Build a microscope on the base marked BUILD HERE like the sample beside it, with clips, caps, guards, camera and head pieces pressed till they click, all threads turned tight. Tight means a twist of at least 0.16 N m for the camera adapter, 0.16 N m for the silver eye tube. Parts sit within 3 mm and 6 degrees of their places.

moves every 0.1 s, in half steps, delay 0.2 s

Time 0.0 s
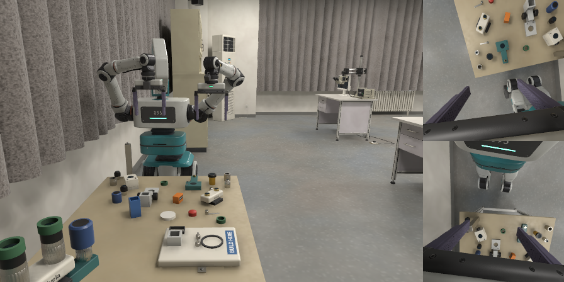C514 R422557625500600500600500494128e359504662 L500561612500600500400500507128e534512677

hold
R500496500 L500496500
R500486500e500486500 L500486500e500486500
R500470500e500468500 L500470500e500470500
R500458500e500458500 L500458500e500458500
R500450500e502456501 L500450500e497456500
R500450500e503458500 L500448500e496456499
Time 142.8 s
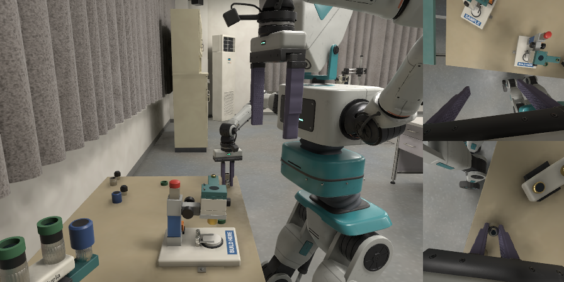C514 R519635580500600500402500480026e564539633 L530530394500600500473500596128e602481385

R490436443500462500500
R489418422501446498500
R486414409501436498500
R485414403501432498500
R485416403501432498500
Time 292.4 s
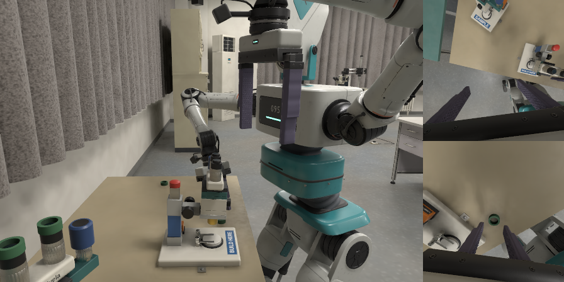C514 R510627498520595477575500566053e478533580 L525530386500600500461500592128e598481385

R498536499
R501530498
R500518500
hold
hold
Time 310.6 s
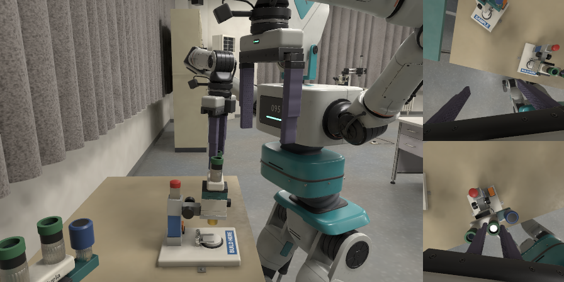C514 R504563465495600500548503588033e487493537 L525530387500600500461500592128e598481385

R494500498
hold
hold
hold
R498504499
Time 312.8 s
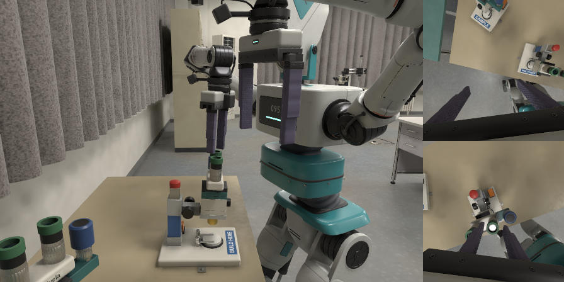C514 R503559467495600500548503588050e488492538 L525530386500600500461500592128e598481385

R486490610501500496500
R485498621
R485500621501500496500
R486500620
R488500608503500497500
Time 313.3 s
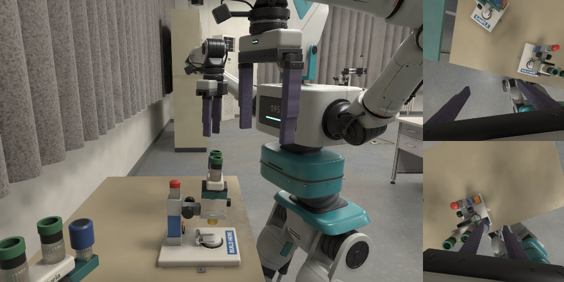C514 R499553497497600499548502588050e487495571 L525530386500600500461500592128e598481385

R489502586503500497500
R492502561503500497500
R496500533
R497500513
R499500504
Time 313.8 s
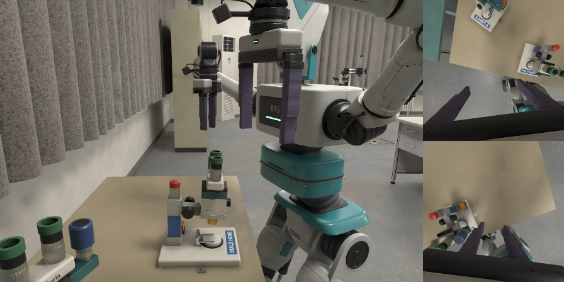C514 R497553518500600499548501588050e491503591 L525530386500600500461500592128e598481385

hold
hold
hold
hold
hold
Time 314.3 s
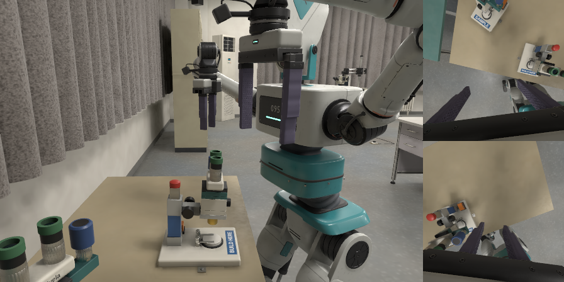C514 R497553518500600500548500588050e492504591 L525530386500600500461500592128e598481385

hold
hold
hold
hold
hold
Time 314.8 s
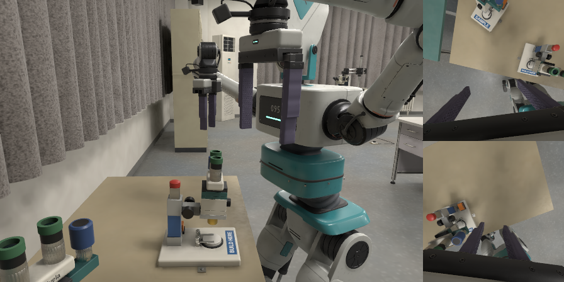C514 R497553518500600500548500588050e491504591 L525530386500600500461500592128e598481385

done
